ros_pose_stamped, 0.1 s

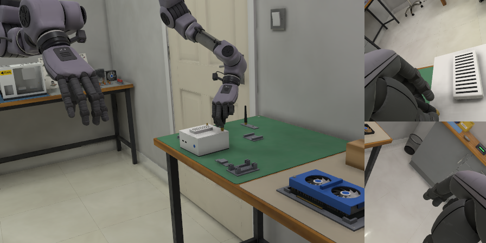R 400 -300 303, 0 0 -100, 100 0 0, 96, tips 15 -12 123, 26 105 124, 5 106 125, -16 106 122, -40 102 103. L 195 332 101, -2 1 -100, -29 96 1, 16, tips 15 -31 124, 22 -62 125, 5 -62 125, -11 -40 66, -27 -38 60. Base. Camera 1097 -656 475, -72 64 -26, 68 73 -7
right_pose: {position: {x: 0.4001, y: -0.2995, z: 0.3028}, orientation: {x: -0.707, y: -0.707, z: -0.001, w: 0.001}}
right_gripper: {position: 0.0960}
right_thumb: {thumb_x: 0.0150, thumb_y: -0.0121, thumb_z: 0.1231}
right_index: {index_x: 0.0259, index_y: 0.1054, index_z: 0.1244}
right_middle: {middle_x: 0.0050, middle_y: 0.1063, middle_z: 0.1253}
right_ring: {ring_x: -0.0161, ring_y: 0.1062, ring_z: 0.1217}
right_little: {little_x: -0.0397, little_y: 0.1020, little_z: 0.1032}
left_pose: {position: {x: 0.1946, y: 0.3324, z: 0.1015}, orientation: {x: 0.145, y: -0.989, z: -0.005, w: 0.009}}
left_gripper: {position: 0.0160}
left_thumb: {thumb_x: 0.0152, thumb_y: -0.0312, thumb_z: 0.1240}
left_index: {index_x: 0.0218, index_y: -0.0622, index_z: 0.1254}
left_middle: {middle_x: 0.0050, middle_y: -0.0623, middle_z: 0.1249}
left_ring: {ring_x: -0.0113, ring_y: -0.0404, ring_z: 0.0660}
left_little: {little_x: -0.0271, little_y: -0.0379, little_z: 0.0597}
base: {forward: 0.0000, left: 0.0000, turn_left: 0.000}

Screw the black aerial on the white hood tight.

right_pose: {position: {x: 0.4001, y: -0.2999, z: 0.3029}, orientation: {x: -0.707, y: -0.707, z: 0.000, w: 0.000}}
right_thumb: {thumb_x: 0.0150, thumb_y: -0.0120, thumb_z: 0.1231}
left_pose: {position: {x: 0.1948, y: 0.3314, z: 0.1013}, orientation: {x: 0.387, y: -0.922, z: 0.000, w: 0.006}}
left_thumb: {thumb_x: 0.0152, thumb_y: -0.0310, thumb_z: 0.1241}
left_index: {index_x: 0.0222, index_y: -0.0621, index_z: 0.1250}
left_middle: {middle_x: 0.0050, middle_y: -0.0627, middle_z: 0.1248}
left_ring: {ring_x: -0.0115, ring_y: -0.0404, ring_z: 0.0654}
left_little: {little_x: -0.0274, little_y: -0.0380, little_z: 0.0592}
